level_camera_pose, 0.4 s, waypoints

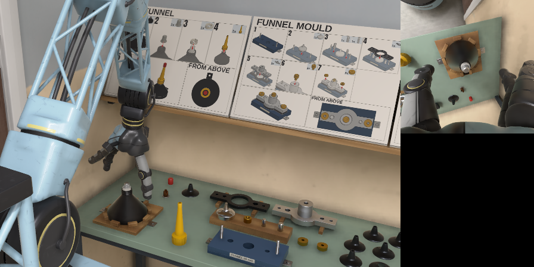R -197 651 1276, -13 99 10, -76 -17 63, 152, tips 0 -89 176, 30 121 160, 0 87 179, -30 124 157. Camera 1607, 1 37 93, 100 -3 0
R451663569487599510424483563152t500500500i500500500m500500500r500500500

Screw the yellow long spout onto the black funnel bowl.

R454663564489599509415486550124t500515500i500503498m500484500
